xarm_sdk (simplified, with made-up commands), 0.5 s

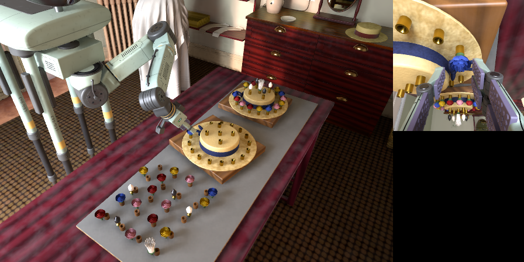R 612 134 919, 15 60 -79, -97 25 0, 38. Base. Camera 1152 -604 1639, -44 64 -63, 82 57 1
arm.set_servo_cartesian([612.5, 133.5, 919.2, 179.9, 37.9, -104.4])
arm.set_gripper_position(271)
base.move(0.0, 0.0, 0.0)

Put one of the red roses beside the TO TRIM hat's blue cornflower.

arm.set_servo_cartesian([626.9, 51.0, 934.0, 179.7, 29.7, -121.7])
base.move(-0.1, -0.1, 0.0)
